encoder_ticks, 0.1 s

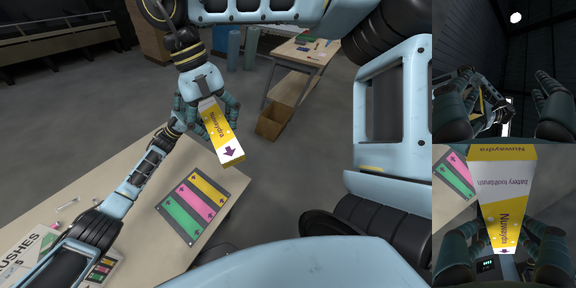R joints 133 25 -108 97 -43 108 -20, 358 -114 1332, -28 -24 -93, -3 -97 26, 46, tips 18 -31 131, 19 31 131, -19 31 131, -19 -31 131. L joints 42 2 -49 64 -4 60 -61, 514 -116 1315, 2 -69 72, 87 37 33, 101, tips 19 59 131, 19 -58 131, -19 -52 132, -19 59 131. Torso joints 870. Base. Head -20 50. Camera 127 -27 1565, 60 -22 -77, -34 -94 0
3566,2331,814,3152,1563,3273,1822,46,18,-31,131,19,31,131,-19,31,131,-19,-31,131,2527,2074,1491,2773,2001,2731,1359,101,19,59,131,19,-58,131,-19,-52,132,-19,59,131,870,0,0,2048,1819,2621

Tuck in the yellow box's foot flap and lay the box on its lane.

3564,2331,813,3148,1563,3274,1820,31,19,-22,129,20,17,128,-18,18,129,-19,-17,128,2501,2091,1525,2832,1962,2706,1236,101,18,59,131,19,-58,131,-19,-63,129,-19,59,131,870,0,0,2048,1821,2620
